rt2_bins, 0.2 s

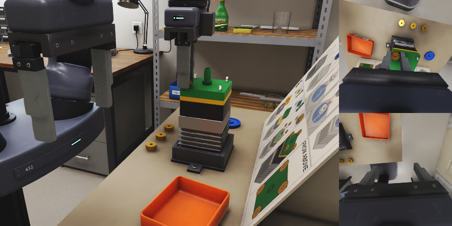R 452 -193 176, 0 0 -100, 10 -99 0, 96. L 482 41 162, 0 0 -100, -20 98 0, 23. Camera 691 -430 301, -42 83 -37, 89 46 0

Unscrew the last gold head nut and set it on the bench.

0 128 128 128 128 128 128 32 128 128 128 128 128 190 255
